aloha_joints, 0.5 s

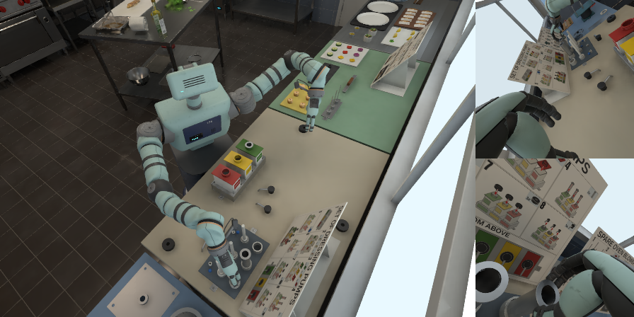R joints 95 31 -40 45 73 -91 56, 757 -158 129, 0 0 -100, 100 -4 0, 34, tips 13 15 105, 20 60 106, 5 62 105. L joints 95 121 -59 113 152 -83 8, 412 380 251, 0 0 -100, -82 58 0, 46, tips 13 -10 104, 20 -68 106, 5 -68 105. Torso joints 168. Base. Camera 1020 -205 1019, -59 24 -77, 45 89 -7
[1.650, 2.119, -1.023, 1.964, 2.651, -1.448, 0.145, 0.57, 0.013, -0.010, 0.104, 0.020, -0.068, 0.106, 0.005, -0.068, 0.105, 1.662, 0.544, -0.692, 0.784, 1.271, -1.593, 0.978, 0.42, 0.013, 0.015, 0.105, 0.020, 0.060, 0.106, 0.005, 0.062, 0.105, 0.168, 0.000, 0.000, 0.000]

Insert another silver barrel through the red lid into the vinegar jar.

[1.650, 2.121, -1.024, 1.965, 2.652, -1.448, 0.143, 0.57, 0.013, -0.010, 0.104, 0.020, -0.069, 0.106, 0.005, -0.068, 0.105, 1.713, 0.540, -0.676, 0.746, 1.292, -1.632, 0.967, 0.21, 0.014, 0.029, 0.102, 0.019, 0.054, 0.104, 0.005, 0.054, 0.103, 0.168, 0.000, 0.000, 0.000]
